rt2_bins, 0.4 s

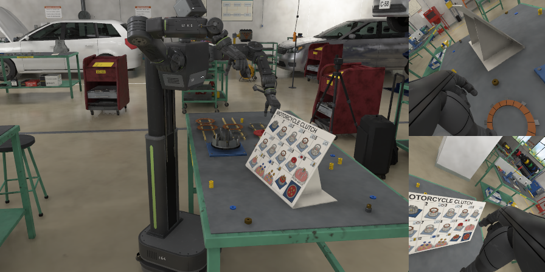R 473 -336 1293, 0 4 -100, 100 -6 0, 61, tips 13 -11 103, 13 89 104, 5 37 63, -8 34 56, -18 33 50. L 484 127 1009, -11 -12 -99, -72 69 -1, 40, tips 13 -3 104, 13 -76 105, 5 -36 63, -8 -34 56, -18 -33 51. Base. Camera 975 -1692 1504, -41 86 -31, 90 43 0

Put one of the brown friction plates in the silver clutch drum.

0 118 110 68 157 133 125 63 128 128 128 128 128 128 128 128 128 128 128 128 128 128 128 128 127 128 128 128 128 127 128 128 128 128 128 128 128 128 128 128 128 128 128 128 128 128 128 128
